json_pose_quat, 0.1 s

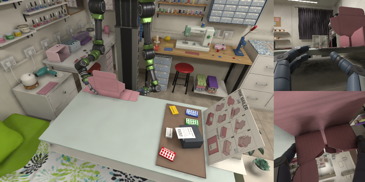R 565 -73 349, -5 75 -66, -98 7 16, 126, tips 0 -60 149, 12 89 139, -12 93 137. L 488 276 296, 89 -22 40, -18 -97 -13, 50, tips 0 35 145, 12 -33 147, -12 -33 147. Base. Camera 1513 447 1156, -76 -15 -63, -21 98 2
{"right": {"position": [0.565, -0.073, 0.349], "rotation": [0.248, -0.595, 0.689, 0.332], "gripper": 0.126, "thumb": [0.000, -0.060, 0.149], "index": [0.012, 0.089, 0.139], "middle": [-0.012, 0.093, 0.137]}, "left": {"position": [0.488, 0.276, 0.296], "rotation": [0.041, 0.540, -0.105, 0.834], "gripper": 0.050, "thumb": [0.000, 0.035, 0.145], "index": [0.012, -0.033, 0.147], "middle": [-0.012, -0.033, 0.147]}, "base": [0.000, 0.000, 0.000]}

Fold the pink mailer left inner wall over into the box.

{"right": {"position": [0.564, -0.072, 0.345], "rotation": [0.249, -0.595, 0.689, 0.330], "gripper": 0.118, "thumb": [0.000, -0.048, 0.151], "index": [0.012, 0.083, 0.143], "middle": [-0.011, 0.077, 0.146]}, "left": {"position": [0.497, 0.287, 0.282], "rotation": [0.065, 0.614, 0.070, 0.783], "gripper": 0.051}}
